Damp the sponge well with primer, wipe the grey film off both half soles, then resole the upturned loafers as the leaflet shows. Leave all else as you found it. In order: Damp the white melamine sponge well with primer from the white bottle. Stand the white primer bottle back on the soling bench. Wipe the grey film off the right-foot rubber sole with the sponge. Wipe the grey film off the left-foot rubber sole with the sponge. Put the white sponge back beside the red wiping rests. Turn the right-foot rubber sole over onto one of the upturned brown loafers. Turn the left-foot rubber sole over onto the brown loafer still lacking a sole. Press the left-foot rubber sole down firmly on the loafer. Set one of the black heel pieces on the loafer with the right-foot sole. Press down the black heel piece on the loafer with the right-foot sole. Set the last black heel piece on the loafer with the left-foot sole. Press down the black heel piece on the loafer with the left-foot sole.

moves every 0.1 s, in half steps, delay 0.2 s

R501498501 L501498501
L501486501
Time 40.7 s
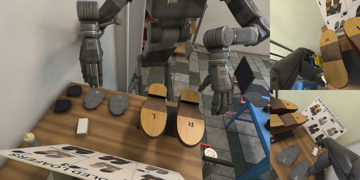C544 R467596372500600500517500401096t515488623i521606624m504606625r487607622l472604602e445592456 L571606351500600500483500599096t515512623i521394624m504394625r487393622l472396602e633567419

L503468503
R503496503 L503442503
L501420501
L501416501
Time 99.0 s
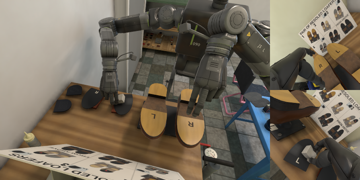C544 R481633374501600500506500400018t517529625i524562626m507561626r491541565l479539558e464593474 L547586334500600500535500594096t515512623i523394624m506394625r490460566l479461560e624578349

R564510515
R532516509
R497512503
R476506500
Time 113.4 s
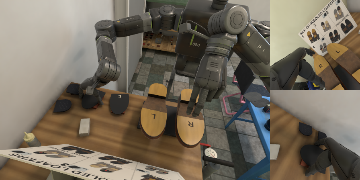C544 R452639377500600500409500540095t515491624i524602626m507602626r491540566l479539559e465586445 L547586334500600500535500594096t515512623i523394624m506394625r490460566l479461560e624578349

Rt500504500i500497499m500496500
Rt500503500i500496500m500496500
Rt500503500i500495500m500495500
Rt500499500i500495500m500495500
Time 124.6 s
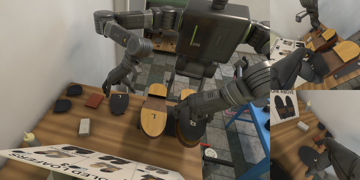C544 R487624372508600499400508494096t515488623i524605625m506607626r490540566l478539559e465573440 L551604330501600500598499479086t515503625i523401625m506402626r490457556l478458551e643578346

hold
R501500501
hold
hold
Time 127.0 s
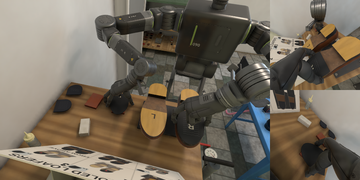C544 R486639372500600501400500494096t515488623i524605625m506607626r490540566l478539559e467578436 L550608329504600495598495480086t515503624i524402625m506402626r490457556l478458551e643579346

Ri500499500m500499500
Rt500504501i500494501m500495500 Lt500495501i500502501m500503500
Ri500495501 Lt500501500i500499500m500499500
Rt500504501i500499499m500496500
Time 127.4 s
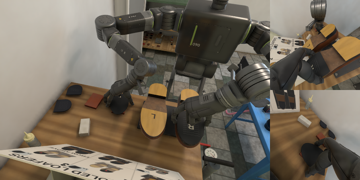C544 R486639372500600501400500494096t515490624i524598627m506604625r490540566l478539559e467578436 L550608329504600495598495480087t515503624i524401626m506401626r490457556l478458551e643579346

Rt500506500i500507498m500496500 Lt500501500i500499500m500498500
Rt500506500m500495500 Lt500502500i500498500m500498500
Rt500505500 Lt500503500i500497500m500497500
Rt500505500m501495500 Lt500507499i500495499m500495500r500502503l500501501
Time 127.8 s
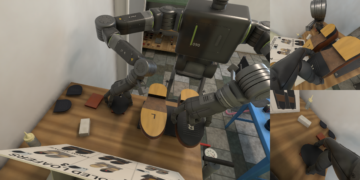C544 R486639372500600501400500494087t515497624i523601626m506598625r490540566l478539559e467578436 L550608329503600495598496480092t515506624i524398625m506399626r490457556l478458551e643579346

Rt500501500m501495500 Lr500502506l501502505
Rt500504501i500501500m500499500 Lm500497500r500501505l500502504
Rt500508501i500498500m500497500r500500498l501500498 Lr500500503l501502504
Rt500512501i500497501r500500497 Lr500500502l500501504
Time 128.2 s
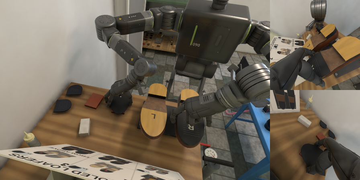C544 R486639372500600501400500494086t516498624i523602625m506597625r490540566l478539559e467578436 L550608329503600495598496481096t515512623i524394624m506394626r490459561l478460555e643579346

Rt500510501m500495500l501501497 Lr500500502
R501492501i500498501m500493500r500500497 L503494503r500500502l500499503
R501482501t499507500m500491500r500500497l501500498 L504486502r500500502l501500502
R503460500499500496500i500498500r500500497l500500498 L513476497498500494500r500500502
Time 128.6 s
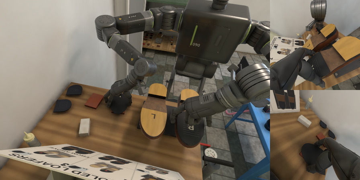C544 R486638372500600501400500494083t516501625i523599626m506599625r490540562l479540556e467578436 L550608329503600495598496480096t515512623i524394624m506394626r490459563l478461559e643579346

R506436498498500486500t499508500r500500497l500500498 L528464489497500487500r500500502
R506414495497502473500 L541462483496500477500
R506398489495504459500i500501500r500501497l500501498 L552470475493500468500
R508388488495504449500e493464525 L547486477495500473500
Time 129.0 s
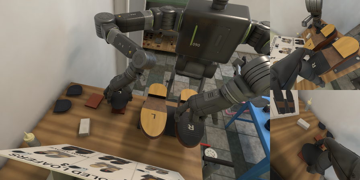C544 R487624371515599499401514495082t516501624i523598626m506598625r490540559l479540554e465574440 L557601326516598492597483481096t515512623i524394624m506394626r490459565l479461560e642573346

R509388486496504445500e496466517 L529504488497500484500
R511396485496504442500i500499500m500493500r500501498l500501498e498476513 L514516495498500491500
R511414485495504440500 L506520498
R511436485494504442500 L503520500
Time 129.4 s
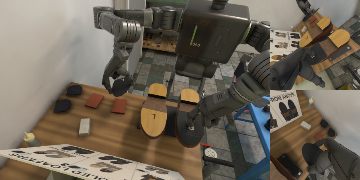C544 R490601367554584495416554497082t516501624i523598626m506598625r490541557l478541552e464567444 L563602323526596489594472481096t515512623i524394624m507394625r490459566l479461560e642570346

R512456484495504440500t500508501r499501499 L504524502
R512472484496504442500 L506524500502500496500m500498500
R514478482496506442500 Lm500496501
R515480484496506442500
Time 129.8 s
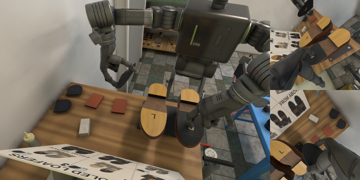C544 R494591364584553490447585497082t516501625i523598626m506598625r490542556l478542551e464569444 L562602323524597489595475481096t515512623i524394624m506397624r490459566l479461560e642571346

R515480484494506442500 Lm500495502
R516480485494504442500 Lm500494502
R516480485495504440500
R518480484496504442500e501530501 Lm501493501
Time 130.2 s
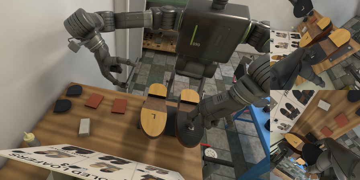C544 R497585360598511485488599494082t516501625i523598626m506598625r490542556l478542551e464576444 L562602323523597489595475481096t515512623i524394624m506397625r490459566l479461560e643571346

R519480483496506442500 Lm501492501
R519480483495506443500
R519482486496504447500e509552498 Lm500491500
R516486488497502457500e511554498
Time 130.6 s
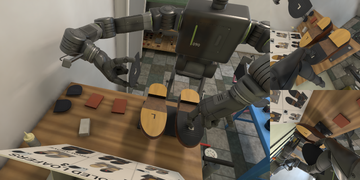C544 R501580357594473482526596491082t516501625i523598626m506598625r490542556l478542551e465583444 L562602323523597489595476481096t515512623i524394624m506396626r490459566l479461560e643571346

R513490491498502470500e510546496 Lm500491500
R507492496498502483500e506530498 Lm500490499
hold
R501498499 Lm500489499
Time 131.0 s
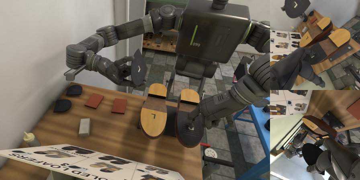C544 R503577355585450481548587489082t516501625i523598626m506598625r490542556l478542551e466593443 L562602323523597489595476481096t515512623i524394624m506396626r490459566l479461560e643571346

R501500499500500500500
Lm500489499
L503522500
Lm500488499
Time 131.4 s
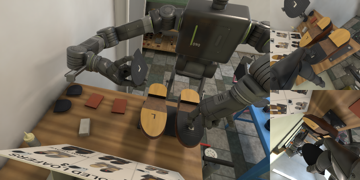C544 R503577355585450481549587489082t516501625i523598626m506598625r490542556l478542551e467593443 L562602323523597489595476481096t515512623i524394624m506395625r490459566l479461560e643571346

hold
R501498499
Lm500487499
hold
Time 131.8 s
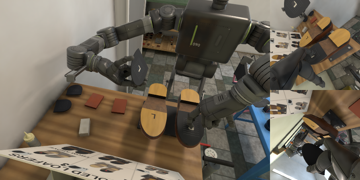C544 R503577355585450481548587489082t516501625i523598626m506598625r490542556l478542551e467593443 L562602323523597489595475481096t515512623i524394624m507395625r490459566l479461560e643571346

R501500499
Rt501507500m499492500r500501500
Lm499486498
L503520500
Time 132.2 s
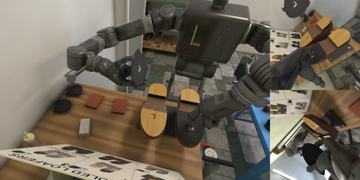C544 R503577355585450481548587489082t516501625i523598626m506598625r490542556l478542551e467593443 L563602323523597489595475481096t515512623i524394624m507395626r490459566l479461560e643571346

L503510500
L500494503502500493500
L492470509503500500500
R501496501t499508501m501492501 L482446519503502513500m500495498e500478503
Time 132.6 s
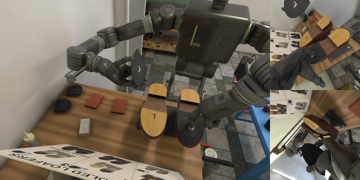C544 R503577354585450481549587489082t517501624i523598626m505598625r490543556l478542551e467593443 L562601323524597491595474481096t515512623i524394624m506384624r490459566l479461560e642571346

L471438534505502530500m500508501
L462444545509500543500m500511502
L456452547514500552500m500509501
L450454549515502556500
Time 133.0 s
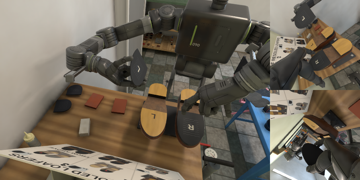C544 R502577355585450481548587489082t516501625i523598626m506598626r490543556l478542551e466593444 L555590329505600494598494479096t515512623i524394624m506389625r490459566l479461560e644570346

L449458551515502556500
Rt498507500 L447460552515502556500
L447460552515502556500m500501500e502562506
L446460553515502559500e495566510
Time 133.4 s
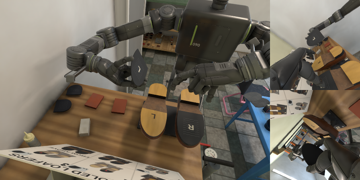C544 R502577355585450481548587489082t516501625i523598626m506598626r490543556l478542551e467593443 L542581340464593505591536480096t515512623i524394624m506393625r490459566l479461560e647581346

L446462551514502557500
L445466552515502556500
L439476549514502552500
L437490543510502542500
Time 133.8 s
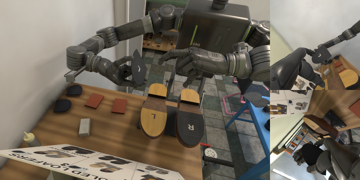C544 R503577355585450481548587489082t515501624i523598626m506598626r490543556l478542551e467593443 L527571353426566516564575485096t515512623i524394624m506394625r490459566l479461560e644596348

L434510537508504527500
L437524529506504516500
L449528521
L462524515
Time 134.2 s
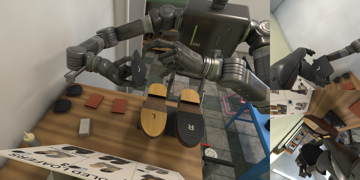C544 R502577355585450481549587489082t515501624i523598626m506598626r490543556l478542551e467593443 L512573360417551521550586488096t515512623i524394624m506394625r490459566l479461560e631608355

Rt501508501 L475516508499500501500
L488508505
L497502503
hold
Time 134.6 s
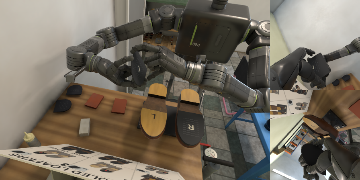C544 R502577355585450481548587489082t516501625i523598626m506598626r490543556l478542551e467593443 L507576361416550521549586488096t515512623i524394624m506394625r490459566l479461560e626610357

hold
Li500501500m500501500
Lt500495501i500505501m500506500
Li500505501
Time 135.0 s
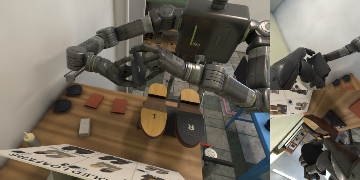C544 R502577355585450481548587489082t516501625i523598626m506598626r490543556l478542551e467593443 L507576362416550521549586488096t515512623i524395625m506394625r490459566l479461560e626610357

Li500507500m500506500
Lt500493500i500506500m501506500
Li499500500m501506500
Lt500494500i500499500m500501500
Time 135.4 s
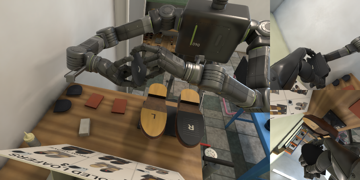C544 R503577355585450481548587489082t516501625i523598626m506598626r490543556l478542551e467593443 L507576362416550521549586488088t515505624i524402625m506402625r490459566l479461560e626610357

Lt500496501i500506501m500503501l500500499
Rt499507500 Lt500492502i500509501m500506501r500500498l500500498
Lt500491502m500508500r500500497l501500497
Lt500490502
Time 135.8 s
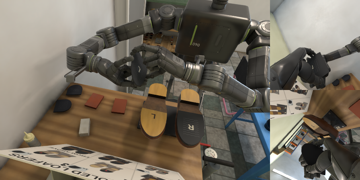C544 R503577355585450481548587489082t516501625i523599626m506599626r490543556l478542551e467593443 L507576362416550521549586488087t515504624i524402625m506402625r490459565l479461558e625610357

Li499506501m500506500r500500497l501500497
Lt500489501r500500497
Ll500500497
Lr500500497
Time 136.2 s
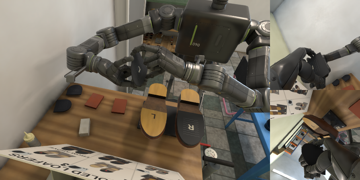C544 R503577355585450481548587489082t516501624i523599626m506599626r490543556l478542551e467593443 L507576362416550521549586488086t515504625i524402625m506403625r491460561l480461555e625610357

hold
Rt500503500m500496500 Lr499499497l500499498
Rt500499500m500501500
Ri500501500
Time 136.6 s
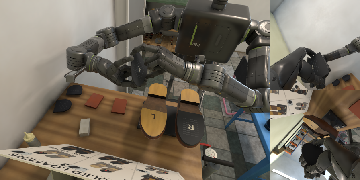C544 R502577355585450481548587489083t516501624i523599626m506599626r490543556l478542551e467593443 L507576362416550521549586488086t515504624i524402625m506402625r490459558l479461553e625610357

Rt500498500i500502500m500501500
Rt500498500i500502499m500502500 Lt501490502r500499499l500499499
Rt500496500i500503499m500503500
Rt500488499i500503499m500505500r500499502l500499501
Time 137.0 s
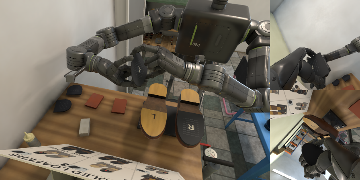C544 R502577355585450481548587489087t515499624i523600626m506602626r490543556l478542551e467593443 L507576362416551521549586488087t515504624i524403625m506403625r490458557l478460552e626610357

Ri500506498r500498506l501498505 Lr500498499l500499499
Ri500506498r500499504l500498504
Ri500504499r500497504l501498504
Rr500498504l501498503
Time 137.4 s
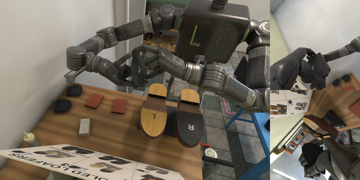C544 R502577355585450481549587489096t515488623i523604625m506606626r490541560l478540555e467593443 L507576362416551521549586488087t516505625i524403625m506403625r490457556l478458551e626610357

hold
hold
Rr500501502l500501501
hold
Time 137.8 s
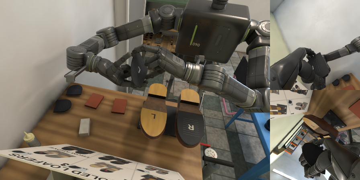C544 R502577355585450481548587489096t515487623i523606624m506606626r490539564l479538558e467593443 L507576362416550521549586488087t516505625i524403625m506403625r490456556l478458550e626610357

Rl500501501
Rl500500501
Rl500500501
hold
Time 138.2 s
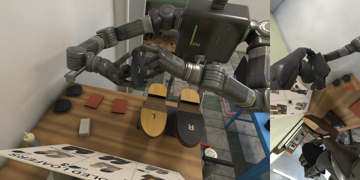C544 R502577355585450481549587489096t515487623i523606624m506606626r490540566l479539559e467593443 L507576362416550521549586488087t516505625i524403625m506403625r490456556l478458550e626610357

hold
hold
hold
hold
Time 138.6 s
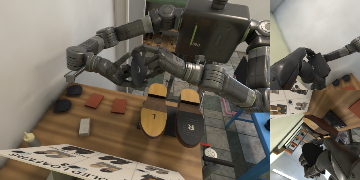C544 R502577355585450481549587489096t515487623i523606624m506606626r490540566l478539559e467593443 L507576362416550521549586488087t516505625i524403625m506403625r490456556l478458550e626610357

hold
R496502504 L506496500
R484508506e506514495 L510494499e506494495
R470516508497496505500e506516489 L514494495499500496500e513484488
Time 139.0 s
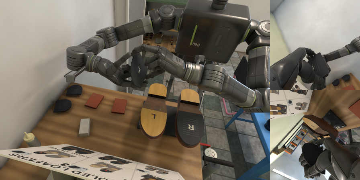C544 R501578355585450481548587489096t515487623i523606624m506606626r490540566l478539559e467593443 L507576361416550521549586488087t516505625i524403625m506403625r490456556l478458550e626610357

R458524513492492509500 L519498488498500489500
R454522514485486519500 L521510479494500476500
R456516517478480530500 L520520469490500461500
R463512519472474538500e508458455 L519530461487500450500
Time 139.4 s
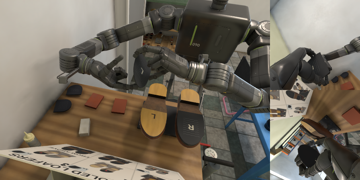C544 R492583358591458491540590485096t515487623i523606624m506606626r490540566l478539559e468594440 L511578358424562519560579485087t516505625i524403625m506403625r490456556l478458550e629605354

R468510518469470541500e510446454 L518536457486498445500
R472506517469470541500e506434465 L517538458486498448500
R475504517472474538500e500426482 L515534463487500450500
R475504520472474538500e500430492 L512534465489500451500t499489501i500505501m499505500
